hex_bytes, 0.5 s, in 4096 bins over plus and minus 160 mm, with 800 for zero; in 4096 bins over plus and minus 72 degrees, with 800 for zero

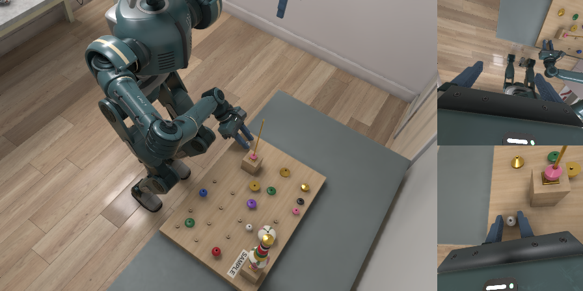R 180 1062 753, 64 71 -30, -42 0 -91, 31. L 265 662 985, 0 100 0, -57 0 -82, 110. Base. Camera 1118, 6 82 57, 100 -7 0

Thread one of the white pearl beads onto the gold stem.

7CD7FE832800800800BF9800800800800800800000800800800
